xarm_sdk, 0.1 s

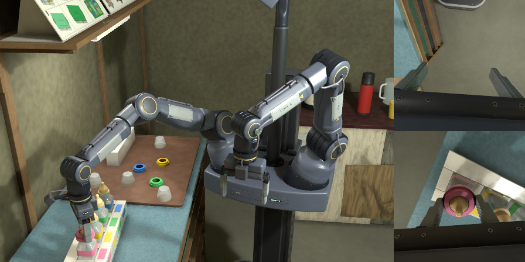R 609 -440 140, 0 0 -100, -65 -76 0, 56. L 445 15 279, 0 0 -100, 0 100 0, 110. Base. Camera 1516 304 988, -84 -34 -41, -37 93 -1
right.set_servo_cartesian([609.0, -440.5, 140.0, -179.9, 0.1, -40.6])
right.set_gripper_position(432)
left.set_servo_cartesian([445.4, 14.9, 279.1, 179.9, -0.1, 180.0])
left.set_gripper_position(850)
base.move(0.0, 0.0, 0.0)

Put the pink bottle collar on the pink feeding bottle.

right.set_servo_cartesian([609.3, -441.7, 140.6, -180.0, 0.0, -40.6])
right.set_gripper_position(357)
left.set_servo_cartesian([445.5, 14.6, 279.3, 179.9, -0.1, 180.0])
